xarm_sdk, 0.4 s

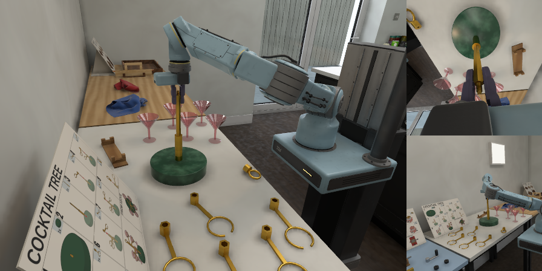R 604 -31 260, 0 2 -100, 100 6 0, 14. Camera 797 760 524, -30 -85 -43, -95 31 3
arm.set_servo_cartesian([604.0, -31.1, 259.8, 179.9, -0.9, 93.2])
arm.set_gripper_position(162)

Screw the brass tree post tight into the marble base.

arm.set_servo_cartesian([603.9, -29.4, 259.8, 179.9, -1.0, 80.0])
arm.set_gripper_position(0)
